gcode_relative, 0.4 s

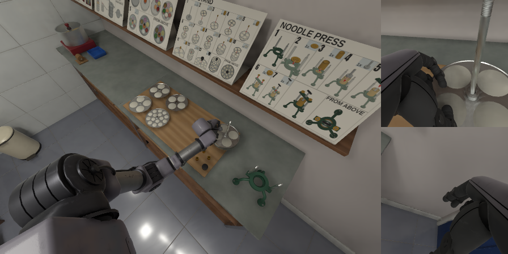R 523 -317 283, 0 -12 -99, 99 -11 1, 96, tips 15 -12 123, 26 105 124, 5 106 125, -16 106 122, -40 102 103. L 590 345 93, 29 -36 -89, -69 -72 7, 16, tips 16 -25 108, 23 -68 109, 5 -44 73, -11 -40 65, -27 -38 59. Base. Head 56 57. Camera 199 59 850, 30 46 -84, 83 -55 0

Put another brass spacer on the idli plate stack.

T2 G91 G1 X-82.8 Y-3.6 Z-10.2 A0.3 B-0.1 C-0.7 S17.7
T2 M100 (thumb) 0.4 -1.9 0.5
T2 M100 (index) -0.1 -0.4 0.5
T2 M100 (ring) 0.0 -0.5 -0.3
T2 M100 (little) 0.0 0.0 -0.2
